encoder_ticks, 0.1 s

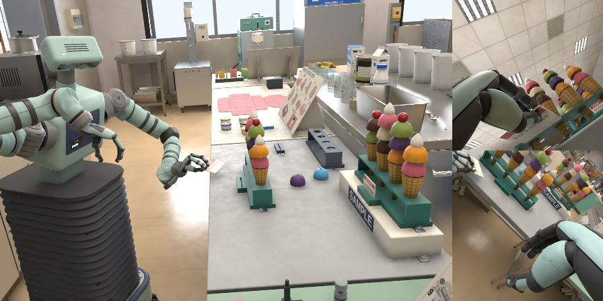R joints 74 103 -30 140 117 -81 71, 414 -231 1006, 0 0 -100, 94 33 0, 37, tips 13 14 105, 17 64 106, 3 64 105. L joints 45 44 -66 107 -54 -85 137, 564 110 845, 98 -12 -17, -17 2 -99, 0, tips 13 -32 104, 20 -41 105, 3 -44 105. Torso joints 146. Base. Camera 1100 -1087 1398, -33 88 -35, 94 33 -6
2888,3219,1705,3647,3377,1121,2859,37,13,14,105,17,64,106,3,64,105,2561,2549,1299,3270,1428,1078,3609,0,13,-32,104,20,-41,105,3,-44,105,146,0,0,2048

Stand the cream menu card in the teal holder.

2888,3220,1705,3647,3377,1121,2859,37,13,14,105,17,64,106,3,65,105,2563,2544,1304,3275,1442,1079,3594,0,15,-51,96,16,-27,98,4,-38,101,146,0,0,2048
